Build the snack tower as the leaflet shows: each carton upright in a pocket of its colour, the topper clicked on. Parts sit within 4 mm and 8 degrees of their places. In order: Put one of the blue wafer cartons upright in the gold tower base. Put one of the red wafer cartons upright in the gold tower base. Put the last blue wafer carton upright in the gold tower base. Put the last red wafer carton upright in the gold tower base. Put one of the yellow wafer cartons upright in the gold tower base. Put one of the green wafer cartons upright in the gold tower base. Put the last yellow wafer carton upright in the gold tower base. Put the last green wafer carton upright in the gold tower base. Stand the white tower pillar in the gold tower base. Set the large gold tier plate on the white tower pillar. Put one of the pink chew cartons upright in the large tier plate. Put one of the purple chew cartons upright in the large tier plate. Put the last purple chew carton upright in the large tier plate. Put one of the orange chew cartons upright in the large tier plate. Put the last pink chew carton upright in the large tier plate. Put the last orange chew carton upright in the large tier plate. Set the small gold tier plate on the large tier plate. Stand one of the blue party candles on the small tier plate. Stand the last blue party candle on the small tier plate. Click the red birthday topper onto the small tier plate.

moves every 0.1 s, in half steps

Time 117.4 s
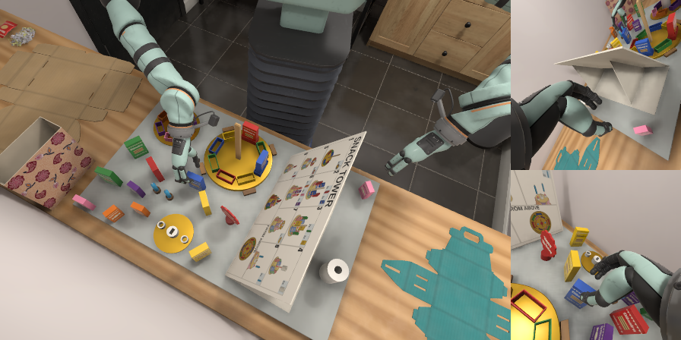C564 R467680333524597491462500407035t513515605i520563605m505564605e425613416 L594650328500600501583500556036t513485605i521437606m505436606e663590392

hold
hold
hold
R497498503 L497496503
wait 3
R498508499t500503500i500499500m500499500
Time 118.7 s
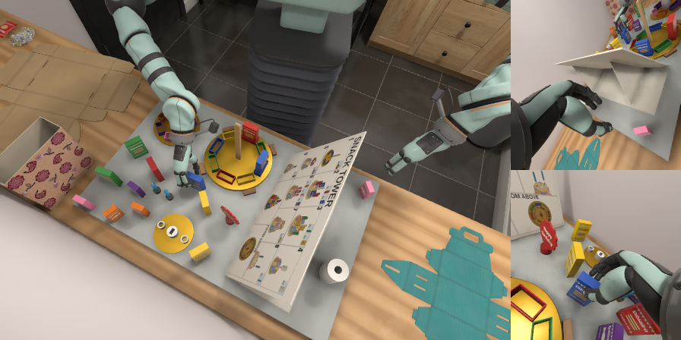C564 R467688332524597490462500407025t513522604i520559605m505560605e427617417 L594650329500600501583500556036t513485605i521437606m505436606e663590392

R499510502t499494501
Ri500501500
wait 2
Rt500506500i500494500m500495500
hold
Ri500494500m500495500
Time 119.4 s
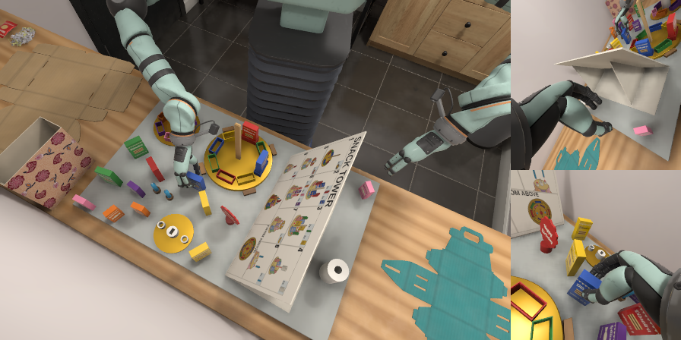C564 R467689332524597490462500407022t513522605i520556606m505557605e428618417 L594650329500600501583500556036t513485605i521437606m505436606e663590392

Rt500505500i500494500m500495500
Rt500504500i500494500m500495500
Rt500502500i500494500m500495500
Rt500502499i500497499m500499499
Rt501508498i499496499m500498499
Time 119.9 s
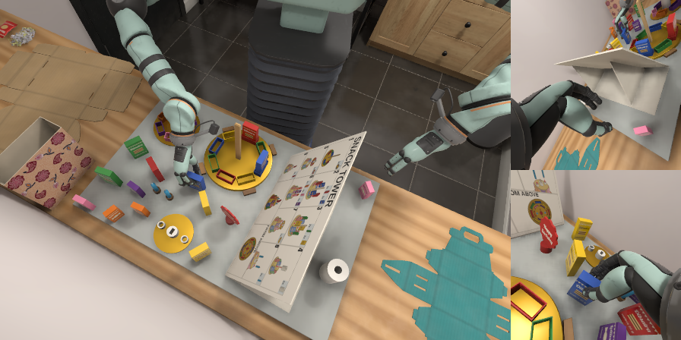C564 R467689332524597490462500407015t513524605i520551606m505552606e428618417 L594650329500600501583500556036t513485605i521437606m505436606e663590392

Rt501513496i499495498m500497498
Rt501515496i499494498m500495498
Rt501513496i499493497
Rt502513496m499494497
hold
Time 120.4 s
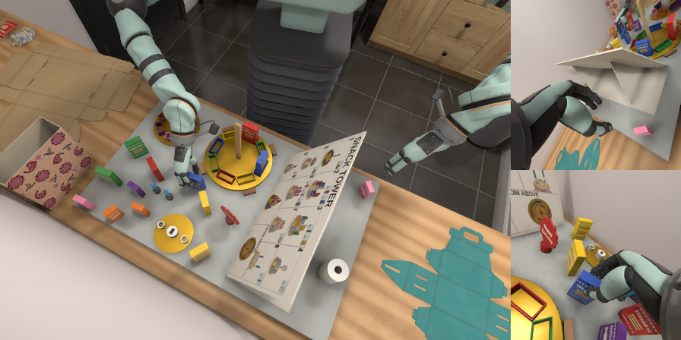C564 R467689332524597490462500407013t512526604i520551606m506552605e428618417 L594650329500600501583500556036t513485605i521437606m505436606e663590392

hold
R501488502
R501476504500498500500
R503458513499488502500
R507444522497476503500
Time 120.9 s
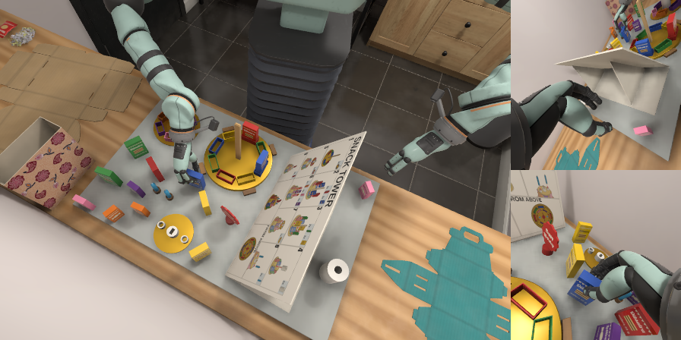C564 R467684333524597491466499406013t513526604i520551605m505552605e426615417 L594650329500600501583500556036t513485605i521437606m505436606e663590392

R511452536495462505500e471454517
R513468547492448506500e469452523
R515482552492442506500
R515488554493440504500
R515492554493438502500
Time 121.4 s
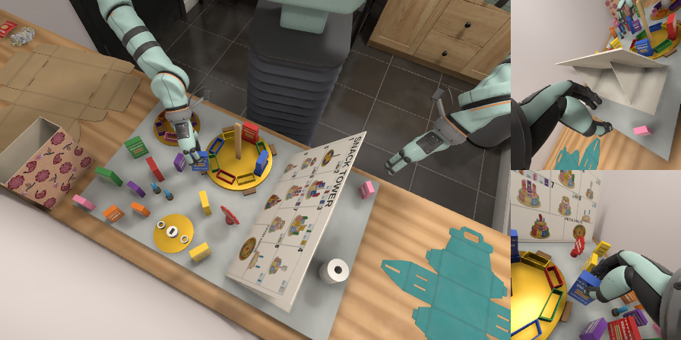C564 R471677345522598495512492401013t513526604i520551605m505552605e418603423 L594649329500600501583500556036t513485605i521437606m505436606e663590392

R517492554491438502500
R521492555490438499500
R519494553490440499500e531390438 L501498502
R512492551490442499500e548398426
R512490551492442500500e542428441
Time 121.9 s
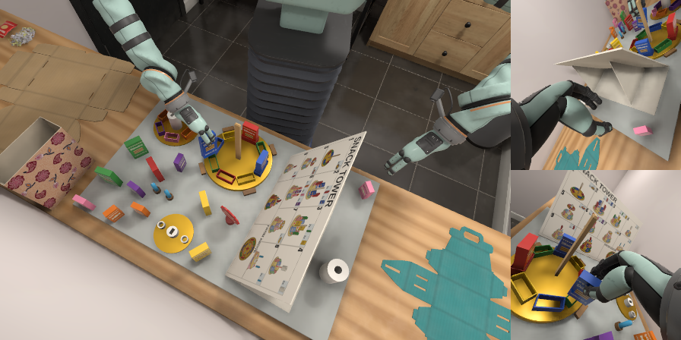C564 R476676359523597497563483424013t513526604i520551605m505552605e422581414 L594650329500600501583500556036t513485605i521437606m505436606e663590392

R512492549492446498500e530464464
R509500544495452497500e516486479
R506510531499466498500e509510488
R502520517500482500500e502522494
R500518508500492500500i499492498m500495499e498520499
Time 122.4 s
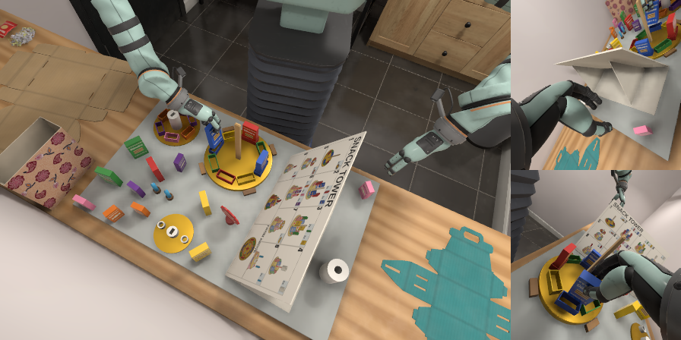C564 R478677368525597501585479453013t513526604i520551605m505552605e425579410 L594650329500600501583500556036t513485605i521437606m505436606e663590392

R501508502
hold
R501500502
hold
hold
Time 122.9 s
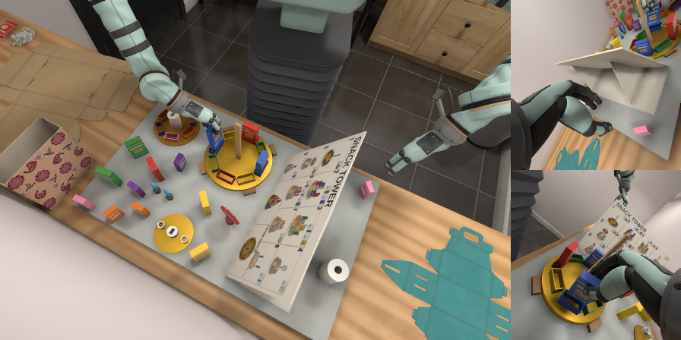C564 R478679368525597502586479454013t513526604i521551606m505552606e425581410 L594650329500600501583500556036t513485605i521437606m505436606e663590392

hold
R497496503496498501500
R495496505492494500500
R497502505
R497506505
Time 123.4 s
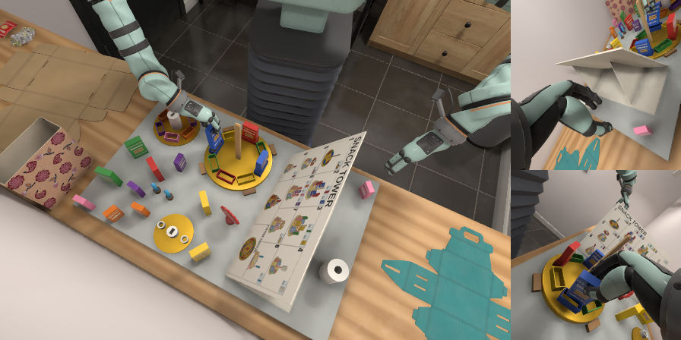C564 R477680369525597499587477457013t513526604i521551606m505552606e424582411 L594650329500600501583500556036t513485605i521437606m505436606e663590392

R496512509
R497516512501500502500
R504516499513500507500
R510516484526500513500
R514516477528500518500e560490435
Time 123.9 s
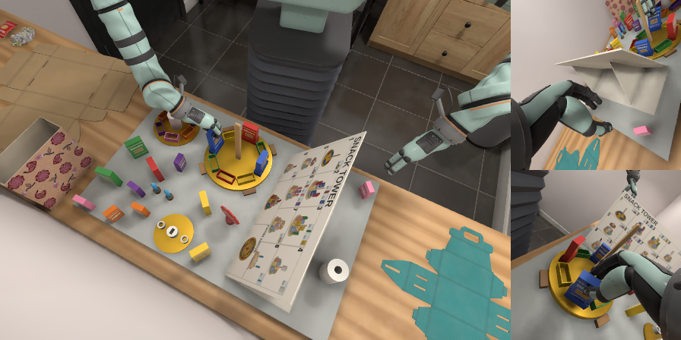C564 R478684368519598511588488455013t513526604i521551606m505552606e429582405 L594650329500600501582500557036t513485605i521437606m505436606e663590392

R514516479525500517500
R507508489514500510500
hold
hold
hold
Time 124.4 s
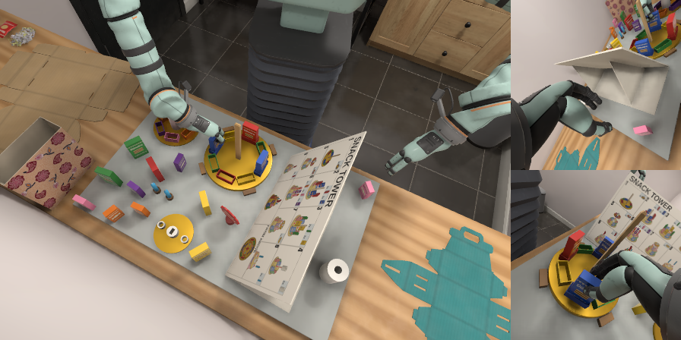C564 R479686366512597520589498454013t513526604i521551606m505552606e437581398 L594650329500600501583500556036t513485605i521437606m505436606e663590392

Rt501510498i498494498m500496498
R499496502t500503499i499498499m500498499e492504506
Rt500499500i500501500m500501500e492504506
Rt500499500i501501500m500502500
R499496502t500499500i501502500m500502500e495504505
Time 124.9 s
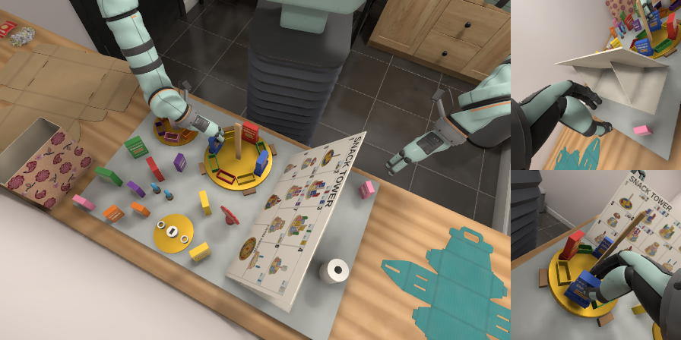C564 R479686366512597520589498454017t513524605i521553606m505554606e436582398 L594650329500600501583500556036t513485605i521437606m505436606e663590392

R499492502t500498500i500502500m500503500e495500505
R499488504t500495500i500507500m500505500e495498505
R499482502500502500500t500491500i499511500m500509500e495494505
R494462498498508501500t500493500
R486448496495518503500
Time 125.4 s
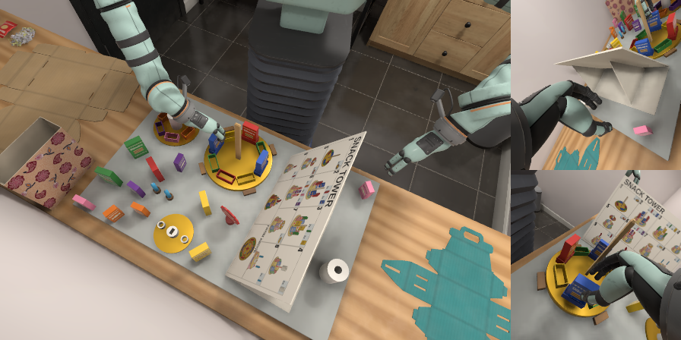C564 R478680365512598518587498450034t512516605i520563606m505563606e433579401 L594650329500600501583500556036t513485605i521437606m505436606e663590392

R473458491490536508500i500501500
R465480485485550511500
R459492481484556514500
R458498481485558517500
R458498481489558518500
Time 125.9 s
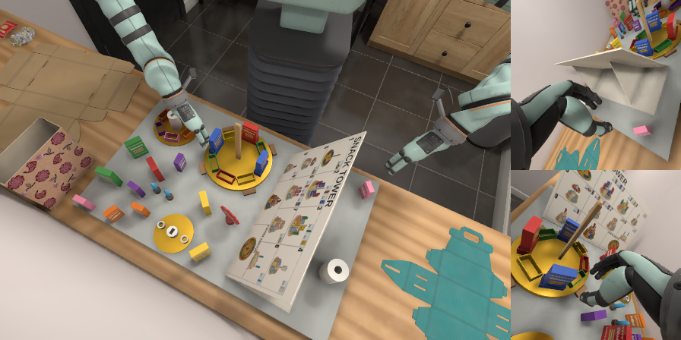C564 R468676360504600501553499415036t512515605i520564606m505563606e422577414 L594650329500600501583500556036t513485605i521437606m505436606e663590392

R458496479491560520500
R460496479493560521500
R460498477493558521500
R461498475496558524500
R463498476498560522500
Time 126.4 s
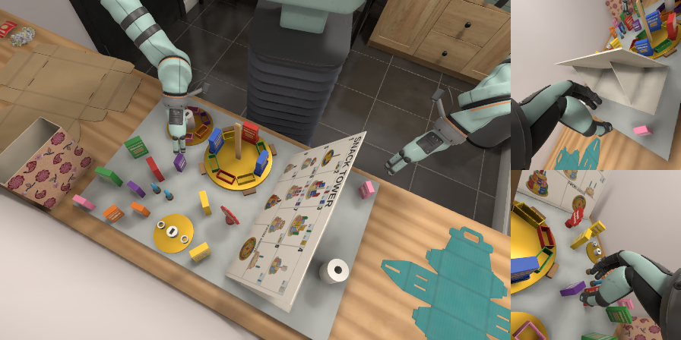C564 R457676354486599499506500400036t512515605i520564606m505563606e420584416 L594650329500600501583500556036t513485605i521437606m505436606e663590392

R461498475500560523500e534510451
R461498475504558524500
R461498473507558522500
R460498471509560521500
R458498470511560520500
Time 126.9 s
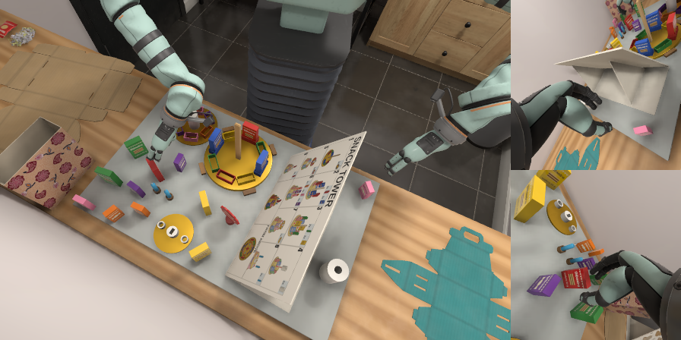C564 R444676346470593519446500416036t512515605i520564606m505563606e430587403 L594650329500600501583500556036t513485605i521437606m505436606e663590392

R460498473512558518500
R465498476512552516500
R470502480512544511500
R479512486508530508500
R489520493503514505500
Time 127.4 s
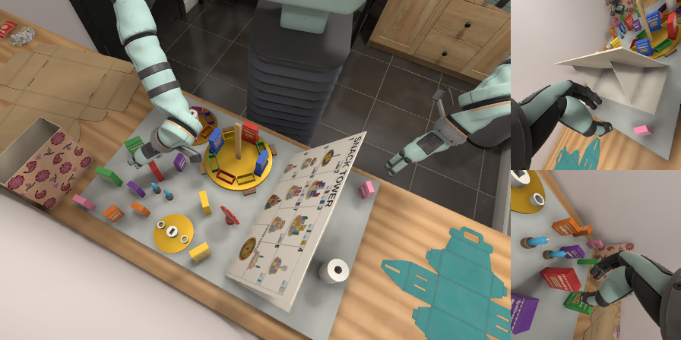C564 R436678341472587541418500443036t512515605i520564606m505563606e443594393 L594650329500600501583500557036t513485605i521437606m505436606e663590392

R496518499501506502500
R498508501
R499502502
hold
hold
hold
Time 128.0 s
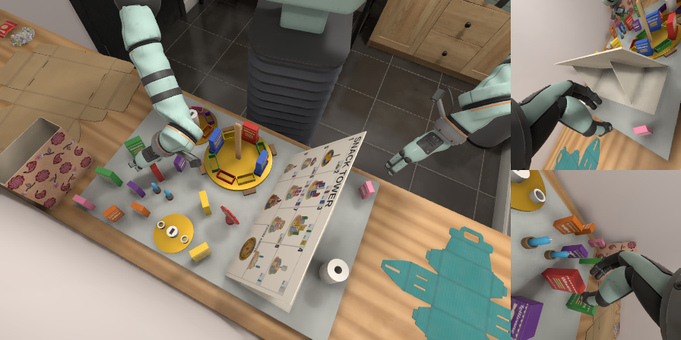C564 R436680341472586542417500444036t512515605i520564606m505563606e445597392 L594650329500600501583500556036t513485605i521437606m505436606e663590392

R499508502498498499500t500506500i500493500m500494500
R500518500
R499528502t500506500i500492500m500494500
R501532502t500505500i500492500m500494500
R499528502t500505500i500492500m500494500
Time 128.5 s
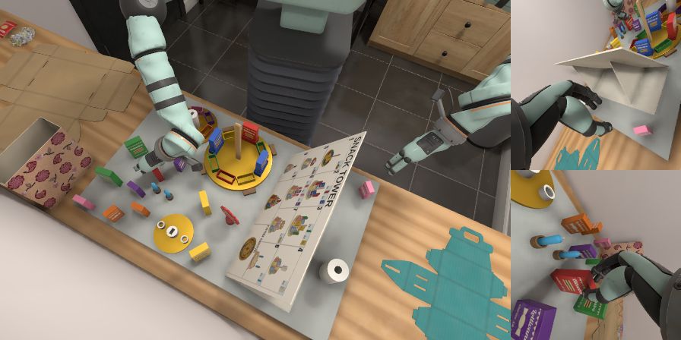C564 R436687341472587541417500444019t513522605i520553606m505555606e447602392 L594650329500600501583500556036t513485605i521437606m505436606e663590392

R499518502t500505500i500492500m500494500
R499508504t500500499i500495499m500494499
R499502504i499498499m500494500
R499500502501500498500t501506499i499494498m500499499
R499498502t501513498i499493499m500499499
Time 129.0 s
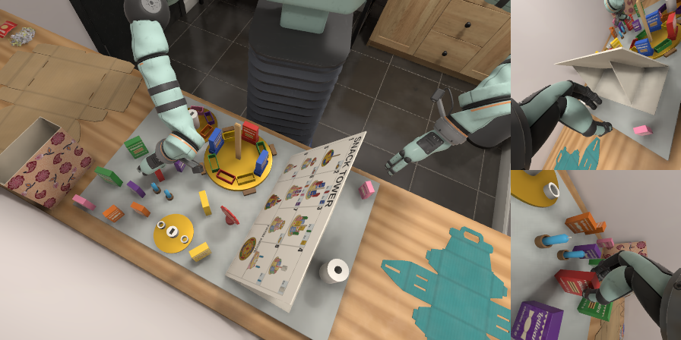C564 R436690341472587541417500444014t512522605i520549606m505550606e448604392 L594650329500600501583500556036t513485605i521437606m505436606e663590392

Rt502517496i499492498m500497498
Ri498491497m500495498
Ri498490496
hold
Rm499495497
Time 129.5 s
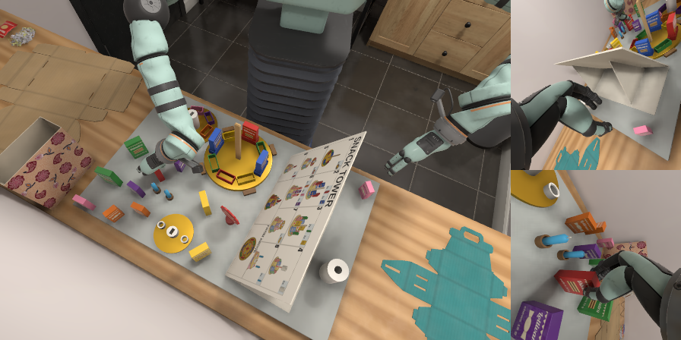C564 R436690341472587541417500444013t512524605i521549606m506550605e448604392 L594650329500600501583500556036t513485605i521437606m505436606e663590392

R499490502
R504480499500498500500e503482495
R518470486501494498500
R536464472500488494500
R556470461501484490500
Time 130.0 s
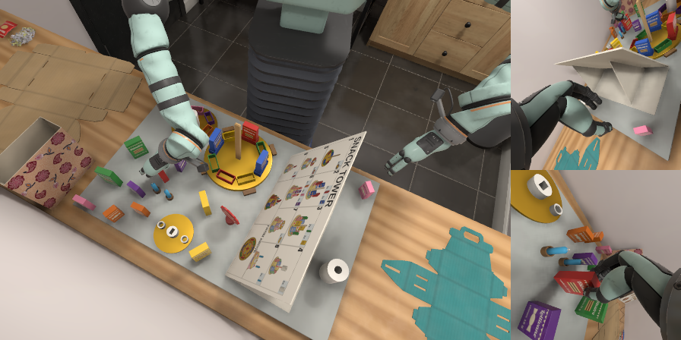C564 R442684336472588539421503438013t512524605i521549606m505550605e449600390 L594650329500600501583500556036t513485605i521437606m505436606e663590392

R571476457501480490500
R580480463501476488500
R583482476504474486500
R585480491504474486500
R585480506503476488500
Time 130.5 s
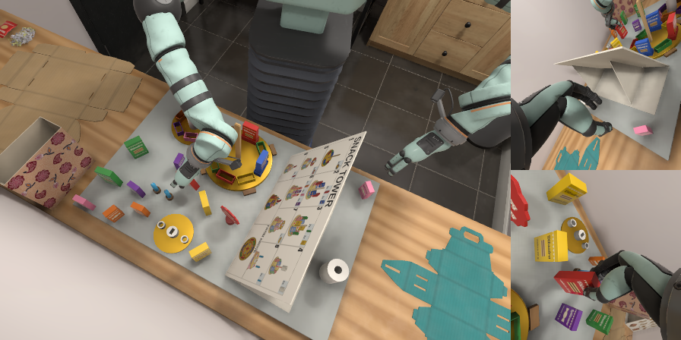C564 R465679329474590536438513422012t512524605i521549606m505550605e456598387 L594650329500600501583500556036t513485605i521437606m505436606e663590392

R582482519505476489500
R579482529505478487500e508478494
R571486535505480489500
R559492534504482491500
R539506525503490495500
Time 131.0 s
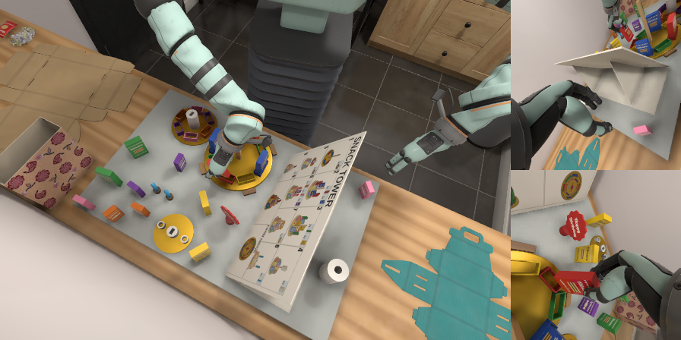C564 R485676336475590534456521413012t512524605i521549606m505550605e458593386 L594650329500600501583500556036t513485605i521437606m505436606e663590392

R519516513503496497500t504514496m500495498
R506516508
R501508504
hold
hold
hold
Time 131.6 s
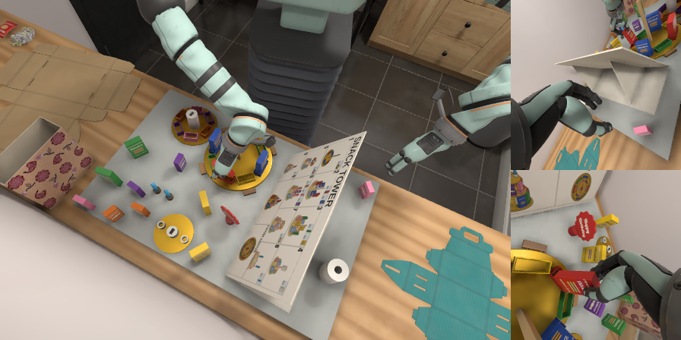C564 R486679337475590535457522413013t512524605i521549606m505550605e459595385 L594650329500600501583500556036t513485605i521437606m505436606e663590392

hold
R498498501
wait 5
R497496503
hold
hold
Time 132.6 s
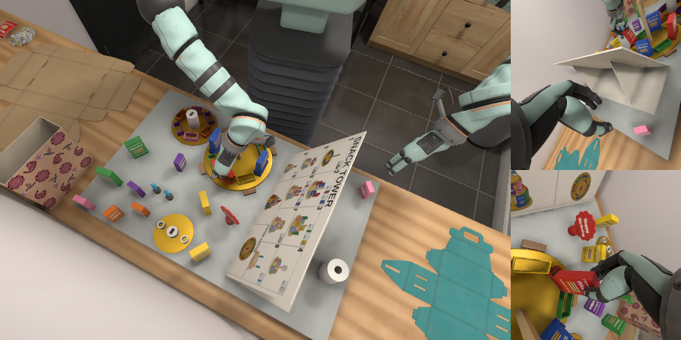C564 R486680337475590535457522413013t512524605i521549606m505550605e459595385 L594650329500600501583500556036t513485605i521437606m505436606e663590392

hold
R498496501498504499500
R496496501497510497500
R495500503
R495506503
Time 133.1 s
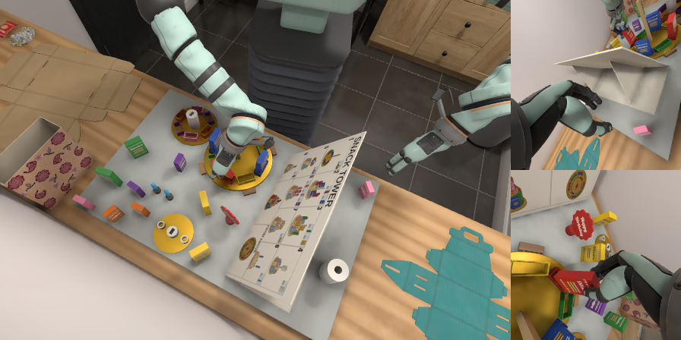C564 R486680337478591535453522414013t512524605i521549606m505550605e459595386 L594650329500600501583500556036t513485605i521437606m505436606e663590392

R490512499
R488516499499500504500
R500516506492500514500
R517516513485500525500
R523516516485500527500
